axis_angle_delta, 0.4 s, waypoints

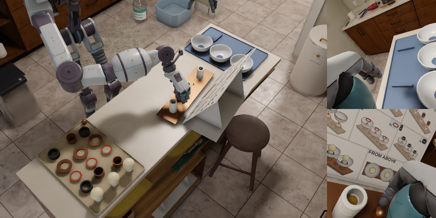R 759 157 47, 0 0 -100, 100 -5 0, 14, tips 21 34 154, 23 83 155, 9 53 92. L 382 612 194, 1 0 -100, -70 -71 0, 119, tips 22 14 152, 34 -130 153, 9 -130 155. Camera 1557 -551 1267, -50 38 -78, 60 80 0

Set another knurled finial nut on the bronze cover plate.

right position: -0.1 -0.1 1.8; gripper: 1.5; thumb: 0.0 0.0 0.0; index: 0.0 0.0 0.0; middle: 0.0 0.0 0.0
left position: 0.0 0.1 0.0; rotation: 0.51 0.38 -0.77 0.5; thumb: 0.0 0.0 0.0; index: 0.0 0.0 0.1; middle: 0.0 0.0 0.0
